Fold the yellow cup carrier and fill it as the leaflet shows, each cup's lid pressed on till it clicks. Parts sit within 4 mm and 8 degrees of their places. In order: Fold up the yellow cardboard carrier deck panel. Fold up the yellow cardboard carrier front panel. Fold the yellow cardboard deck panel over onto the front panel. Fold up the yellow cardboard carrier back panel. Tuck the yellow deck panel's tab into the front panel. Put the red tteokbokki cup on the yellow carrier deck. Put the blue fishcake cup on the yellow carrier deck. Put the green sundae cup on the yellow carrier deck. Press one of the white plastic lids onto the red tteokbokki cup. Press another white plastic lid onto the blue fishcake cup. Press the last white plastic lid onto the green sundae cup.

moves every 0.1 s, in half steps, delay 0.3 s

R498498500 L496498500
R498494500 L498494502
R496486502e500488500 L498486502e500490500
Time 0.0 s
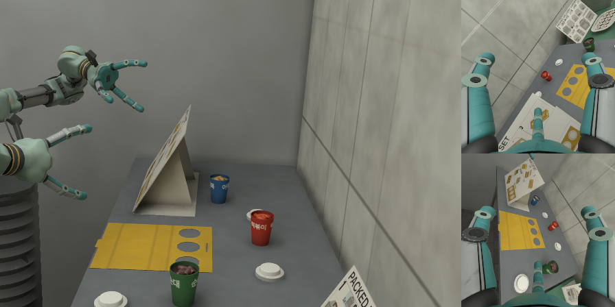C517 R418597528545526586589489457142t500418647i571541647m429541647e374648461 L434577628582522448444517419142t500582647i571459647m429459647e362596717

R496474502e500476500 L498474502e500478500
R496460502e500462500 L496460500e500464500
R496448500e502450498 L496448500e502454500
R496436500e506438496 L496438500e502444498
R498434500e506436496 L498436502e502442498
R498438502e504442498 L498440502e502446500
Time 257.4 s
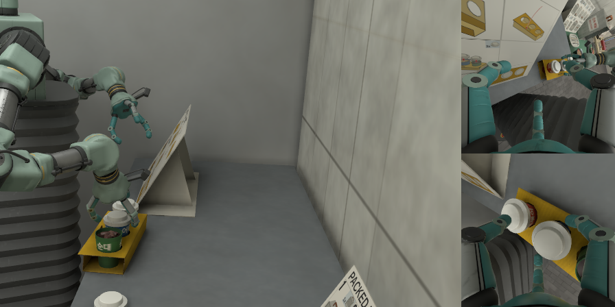C517 R435648584510584553485554417098t500443647i549529647m451529647e385594498 L430617669546557432521419445098t500557647i549472647m451472647e349602749

R504462464502510498500
R508476449504520496500
R513486419507530495500e397502501
R515490395507538493500e372520516
R512492389505542492500e363542536
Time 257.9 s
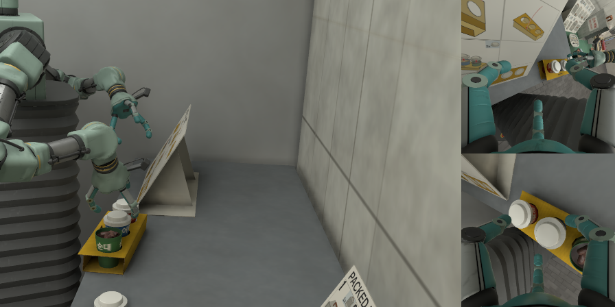C517 R436640578513584553481555418098t500443647i549529647m451529647e380589495 L430617669546557432521419445098t500557647i549472647m451472647e349602749

R503494398507546493500e374548549
R497494411507546493500e390540551
R497494417507548491500e401540558
R496492421507548491500e413544563
R494494421507548491500e423542566
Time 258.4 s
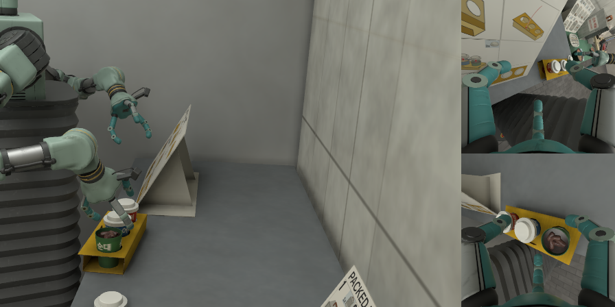C517 R439639557533580551461560430098t500443647i549529647m451529647e354595502 L430617669546557432521419445098t500557647i549472647m451472647e349603749

R494496427507548493500
R493498431507548493500
R495502437509548491500
R495506437509548491500
R496518423507546491500
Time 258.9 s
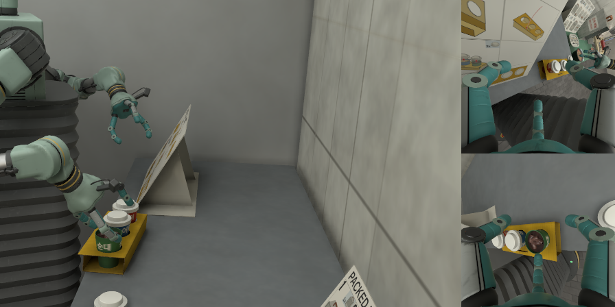C517 R439638541553575540444566450098t500443647i549529647m451529647e338603514 L430617669546557432521419445098t500557647i549472647m451472647e349602749

R498532405507544493500
R499550397507540495500
R499560399505534494500
R499560419505528494500
R500552442502522496500e511534531
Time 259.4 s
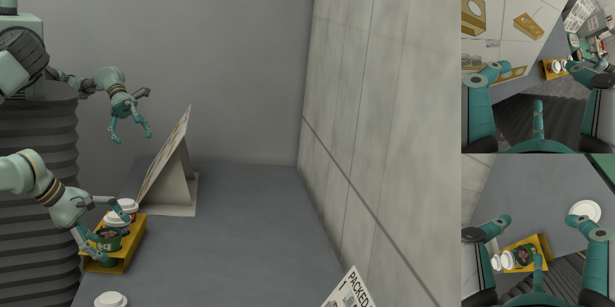C517 R439643523568569524436572475098t500443647i549529647m451529647e331609525 L430617669546557432521419445098t500557647i549472647m451472647e349602749

R498534466
hold
hold
R498498500500502500500
hold
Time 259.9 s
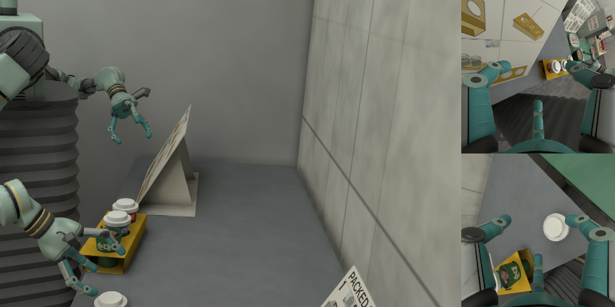C517 R439653511572567516434574486098t500443647i549529647m451529647e332615530 L430617669546557432521419445098t500557647i549472647m451472647e349603749

hold
hold
R508512501t500508500i493496500m507496500
R516526500t500502500i498498500m502498500
R528540501t500505500i493496500m506496500
R532546501
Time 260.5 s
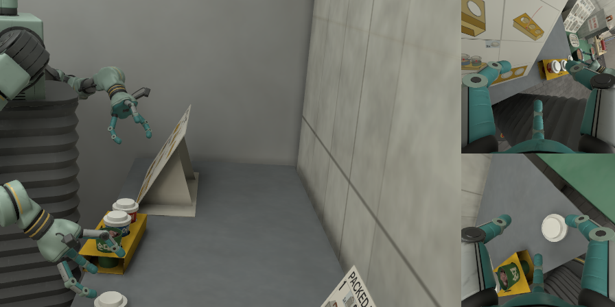C517 R439653511573567515434574486098t500443647i549529647m451529647e332615531 L430617669546557432521419445098t500557647i549472647m451472647e349602749

R532544505t500507500m504498500
R526538505t500504500i497498500m504498500
R516522504t500500499i499499500m501499500
R506510501t500503499i493496499m506496499
Rt500501500i499500500m501500500
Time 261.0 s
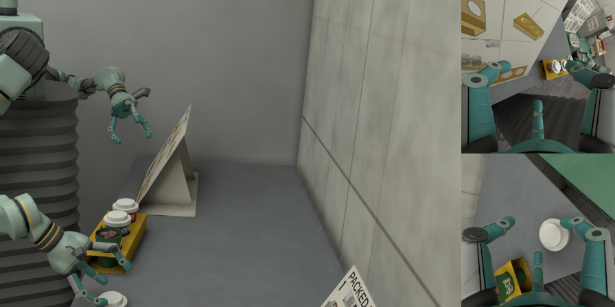C517 R445661512573567516434574486081t500452647i542524647m458525647e339620532 L430617669546557432521419445098t500557647i549472647m451472647e349602749

Rt500505500i496497499m505497499
Rt500500501i502501500m499501500
hold
Rt500507500i493496500m506496500
R498500502t500512500i490494501m510494501
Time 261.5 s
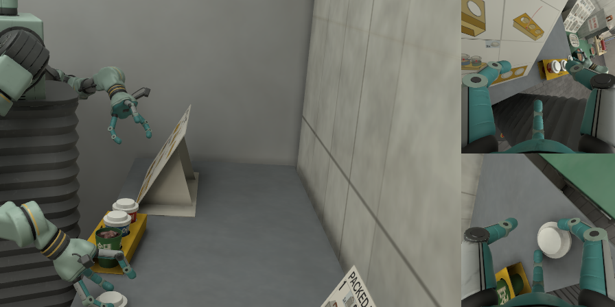C517 R447664512573567515434574486073t500455647i538522646m462522646e340620532 L430617669546557432521419445098t500557647i549472647m451472647e349602749

R498502502t500513499i490494500m510494500
R496504502t500512500i490494500m510494500
R496506500t500503499i496498499m504498499
R496506500t500503499i494497498m506497498
Ri494498498m506498498
Rm506499498
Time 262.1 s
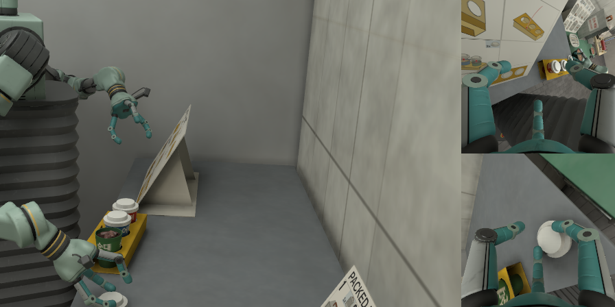C517 R447664512573567515434574486048t500470647i529515647m471516647e340621532 L430617669546557432521419445098t500557647i549472647m451472647e349602749

R498496500
R498488500
R498470500
R500448500t500503499i492499498m508498498
R500434500e494484483
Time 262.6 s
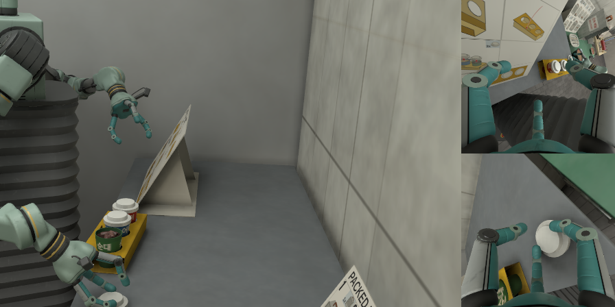C517 R446665512572567515434574486045t500471646i528513646m472514646e340621532 L430617669546557432521419445098t500557647i549472647m451472647e349602749

R500430500m508498499
R498444500i492498498
R498466500t500501500
hold
R498494500i492498498
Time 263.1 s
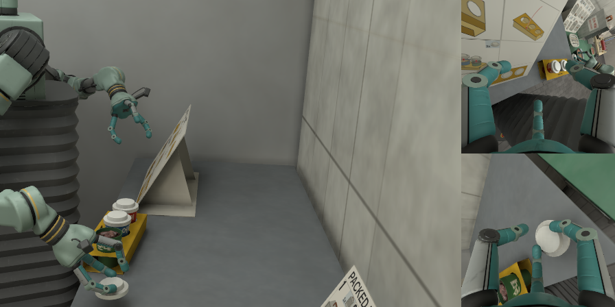C517 R446653512572567515434574486043t500474645i528513646m472513646e338617529 L430617669546557432521419445098t500557647i549472647m451472647e349602749

hold
hold
hold
hold
hold
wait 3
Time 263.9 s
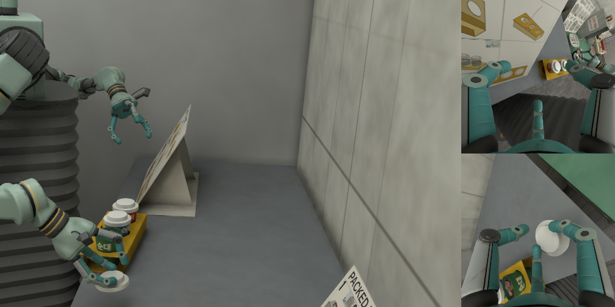C517 R446652512572567515434574486041t500475645i527512646m473513646e338617528 L430617669546557432521419445098t500557647i549472647m451472647e349602749

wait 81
R494486519500494500500
R488474541500488500500
R478462570500482500500
R472456592500476500500
R471456603500468498500
R471458603500460498500e481476486
R471466603502456500500e490476479
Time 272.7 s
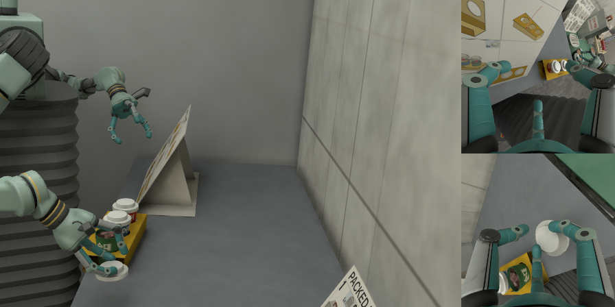C517 R444647522571567521436574480041t500475645i527512646m473513646e335614528 L430617669546557432521419445098t500557647i549472647m451472647e349602749

R471472603502454500500e499478476
R471480605502458500500e500486484
R471486605500464500500
R474492592500474500500
R478496572500480500500
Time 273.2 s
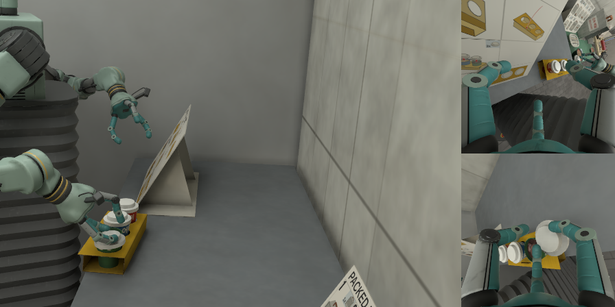C517 R438640544562567541444574462041t500475645i527512646m473513646e332610525 L430617669546557432521419445098t500557647i549472647m451472647e349602749

R485498543
R492498521
Rt500501500i491499498m509498497
hold
Rt500502500i495499499m505498499
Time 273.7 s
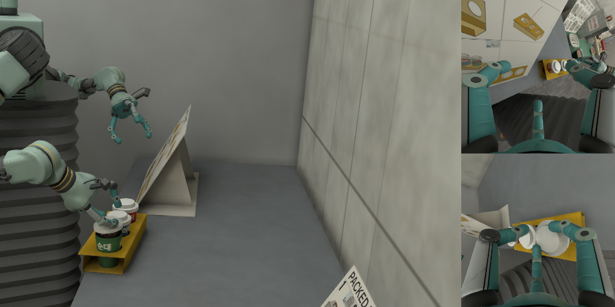C517 R434639559555567549450574455042t500475645i527512646m472513647e332610525 L430617669546557432521419445098t500557647i549472647m451472647e349602749

Rt500502500
R498496498t500487502i513507503m487508503
R496494498t500478502i521512503m479512503
R494492495t500479501i520511502m480512502
R492492495t500488500m488507500
R493490493
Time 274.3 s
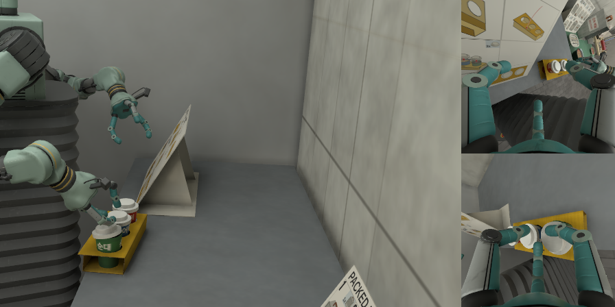C517 R434639559555567549450574455042t500470646i524514646m476514646e332610525 L430617669546557432521419445098t500557647i549472647m451472647e349602749

R493490493
R493490493i501501500
R492490495
R492490495
R492490495
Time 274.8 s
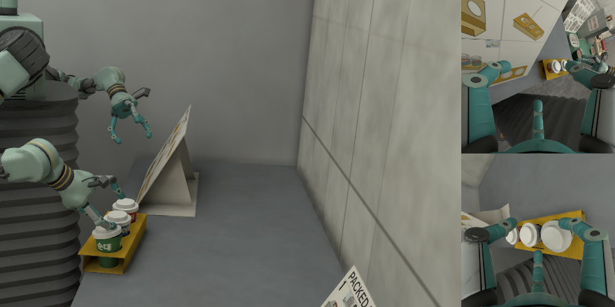C517 R433638558555567549450574455077t500453646i540523647m460523647e331608524 L430617669546557432521419445098t500557647i549472647m451472647e349602749

R492492495
R492492495
hold
hold
hold
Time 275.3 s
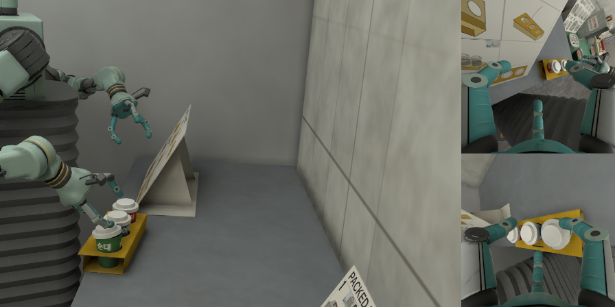C517 R432636557555567549450574455078t500453646i540523647m460523647e329607524 L430617669546557432521419445098t500557647i549472647m451472647e349602749

R498502502499496494500
R499506506498494486500
R497510510496490477500
R497514512495488473500
R497514510495488475500
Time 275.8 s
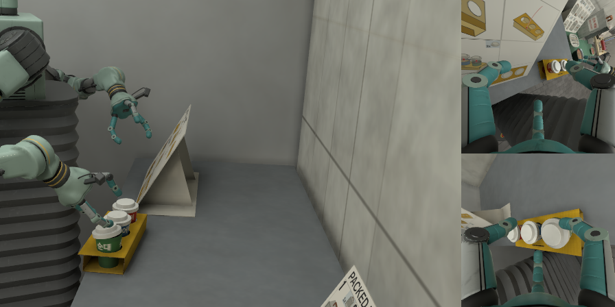C517 R431636557557566550453575454078t500453646i540523647m460523647e328607525 L430617669546557432521419445098t500557647i549472647m451472647e349602749

R499516508494490479500
R501522506497494488500
R504528502
R502522502
R500512500
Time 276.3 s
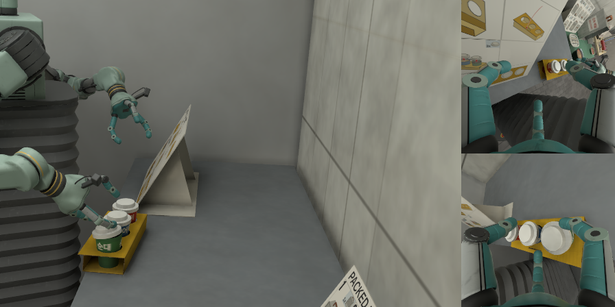C517 R432640559563558552469580448078t500453646i540523647m460523647e325609531 L430617669546557432521419445098t500557647i549472647m451472647e349602749

hold
hold
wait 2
R498500500t500504500i496498500m504498500
R498502500t500512500i490494500m510494500
R498504500t500512500i490494500m510494500
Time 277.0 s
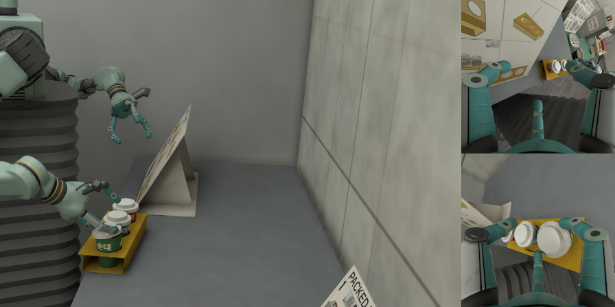C517 R432643559563558552470580448078t500453646i540523647m460523647e325610532 L430617669546557432521419445098t500557647i549472647m451472647e349602749

R498504498t500512500i490494500m511494500
R498504498t500505500i496497500m505497500
R500504498t500503499i495497498m505497498
Rt500502499i493497498m506497498
Rt500502499m506498498
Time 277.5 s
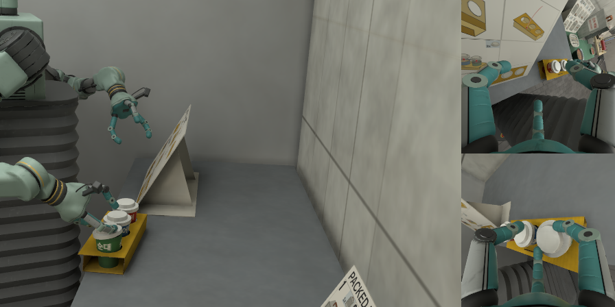C517 R432644559563558552470580448052t500468647i531517647m470517647e325610532 L430617669546557432521419445098t500557647i549472647m451472647e349602749

R498500500
R498498500
R498494500
R500488500
R502486500502500502500
R502486498503500508500
R506486499506500517500
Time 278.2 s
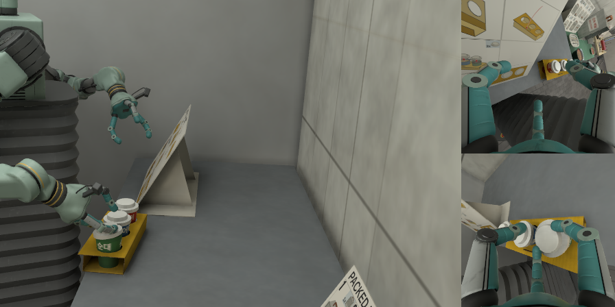C517 R432644559563558552470580448049t500470645i530515646m470515646e325610532 L430617669546557432521419445098t500557647i549472647m451472647e349602749

R510482497508500523500
R512482497508500523500
R510484497506500521500
R506488499505500513500e526502481
hold
